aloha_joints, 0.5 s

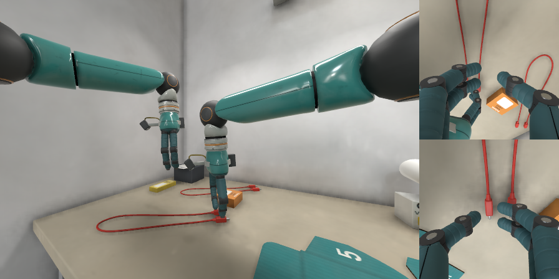R joints 105 22 -80 63 89 -86 50, 555 25 890, 4 -7 -100, 98 21 3, 21, tips 0 -20 146, 12 19 147, -12 19 147. L joints 103 50 -70 68 98 -94 -125, 593 168 993, -2 -8 -100, 97 23 -4, 21, tips 0 19 146, 12 -18 147, -12 -18 146. Torso joints 449. Base. Head 7 0. Camera 195 11 1063, 99 12 0, 12 -99 0
[1.800, 0.876, -1.216, 1.193, 1.713, -1.638, -2.188, 0.16, 0.000, 0.019, 0.146, 0.012, -0.018, 0.147, -0.012, -0.018, 0.146, 1.840, 0.385, -1.404, 1.092, 1.550, -1.500, 0.881, 0.17, 0.000, -0.020, 0.146, 0.012, 0.019, 0.147, -0.012, 0.019, 0.147, 0.449, 0.000, 0.000, 0.000, 0.119, 0.002]

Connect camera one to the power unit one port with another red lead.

[1.799, 0.877, -1.216, 1.176, 1.710, -1.639, -2.207, 0.16, 0.000, 0.019, 0.145, 0.012, -0.018, 0.147, -0.012, -0.018, 0.146, 1.809, 0.363, -1.429, 1.069, 1.532, -1.457, 0.876, 0.17, 0.000, -0.020, 0.146, 0.012, 0.019, 0.147, -0.012, 0.019, 0.147, 0.448, 0.000, 0.000, 0.000, 0.119, 0.001]
